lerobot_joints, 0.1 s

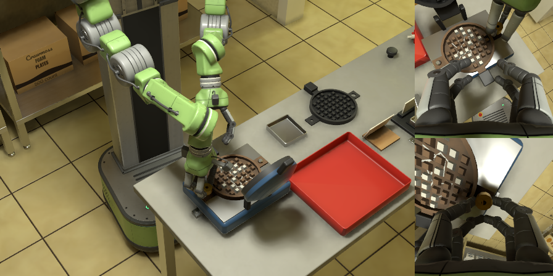R joints -9 6 66 29 135 127 -162, 571 -117 92, 0 0 -100, 59 -81 0, 21, tips 19 -18 146, 18 19 146, -18 4 141, -18 -5 141. L joints -33 -25 45 102 142 103 -113, 475 -21 137, 57 -23 -79, -37 -93 1, 45, tips 18 31 147, 18 -31 147, -18 -30 147, -18 30 147. Torso joints 675. Base. Camera 1483 -592 1390, -60 33 -73, 48 88 0
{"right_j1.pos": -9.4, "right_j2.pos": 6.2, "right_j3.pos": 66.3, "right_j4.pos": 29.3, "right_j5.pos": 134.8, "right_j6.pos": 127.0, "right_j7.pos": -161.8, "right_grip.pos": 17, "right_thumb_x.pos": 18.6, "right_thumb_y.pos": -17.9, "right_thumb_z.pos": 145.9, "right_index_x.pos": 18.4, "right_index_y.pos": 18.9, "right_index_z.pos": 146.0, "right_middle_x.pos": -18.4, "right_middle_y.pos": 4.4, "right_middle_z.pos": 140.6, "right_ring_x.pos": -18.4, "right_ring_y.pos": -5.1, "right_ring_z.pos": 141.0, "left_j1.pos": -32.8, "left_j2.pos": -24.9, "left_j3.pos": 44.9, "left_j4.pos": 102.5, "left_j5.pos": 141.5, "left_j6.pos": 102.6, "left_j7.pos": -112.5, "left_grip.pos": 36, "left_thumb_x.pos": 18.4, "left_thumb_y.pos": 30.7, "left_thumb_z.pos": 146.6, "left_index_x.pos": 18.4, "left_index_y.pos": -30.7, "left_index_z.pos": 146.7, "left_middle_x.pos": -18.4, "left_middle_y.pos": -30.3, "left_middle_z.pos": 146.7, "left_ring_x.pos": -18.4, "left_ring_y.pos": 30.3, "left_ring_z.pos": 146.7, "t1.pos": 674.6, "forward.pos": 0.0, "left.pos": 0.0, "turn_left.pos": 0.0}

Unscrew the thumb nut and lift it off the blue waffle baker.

{"right_j1.pos": -9.5, "right_j2.pos": 6.4, "right_j3.pos": 66.4, "right_j4.pos": 28.9, "right_j5.pos": 134.9, "right_j6.pos": 126.9, "right_j7.pos": -158.7, "right_grip.pos": 7, "right_thumb_x.pos": 18.6, "right_thumb_y.pos": -18.9, "right_thumb_z.pos": 145.9, "right_index_x.pos": 18.4, "right_index_y.pos": 18.9, "right_index_z.pos": 147.0, "right_middle_x.pos": -18.4, "right_middle_y.pos": 4.4, "right_middle_z.pos": 141.6, "right_ring_x.pos": -18.4, "right_ring_y.pos": -5.1, "right_ring_z.pos": 142.0, "left_j1.pos": -32.7, "left_j2.pos": -24.9, "left_j3.pos": 44.9, "left_j4.pos": 102.4, "left_j5.pos": 141.5, "left_j6.pos": 102.6, "left_j7.pos": -112.5, "left_grip.pos": 36, "left_thumb_x.pos": 18.4, "left_thumb_y.pos": 31.0, "left_thumb_z.pos": 146.6, "left_index_x.pos": 18.4, "left_index_y.pos": -30.7, "left_index_z.pos": 146.8, "left_middle_x.pos": -18.4, "left_middle_y.pos": -30.7, "left_middle_z.pos": 146.8, "left_ring_x.pos": -18.4, "left_ring_y.pos": 30.7, "left_ring_z.pos": 146.8, "t1.pos": 674.6, "forward.pos": 0.1, "left.pos": 0.1, "turn_left.pos": 0.0}
